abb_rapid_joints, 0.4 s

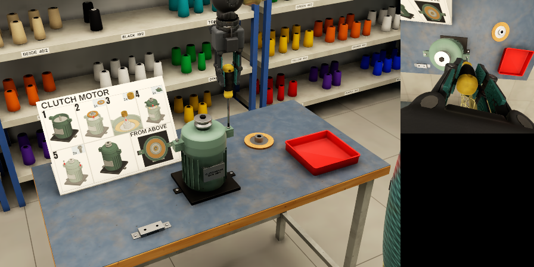R joints 123 33 65 100 116 81 93, 735 -91 352, 0 -1 -100, -57 -82 1, 31. Torso joints 622. Base. Camera -16 837 882, 59 -63 -52, -74 -67 -3
MoveAbsJ [123.4,32.9,64.7,99.7,116.4,81.2,93.1], vmax, fine, tool0;
g_MoveTo 31.0;
Set_torso [621.5];
Set_base [0.0,0.0,0.0];

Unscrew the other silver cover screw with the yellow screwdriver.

MoveAbsJ [119.2,34.2,70.3,99.8,113.0,83.8,44.6], vmax, fine, tool0;
g_MoveTo 0.0;
Set_base [0.1,0.0,0.0];
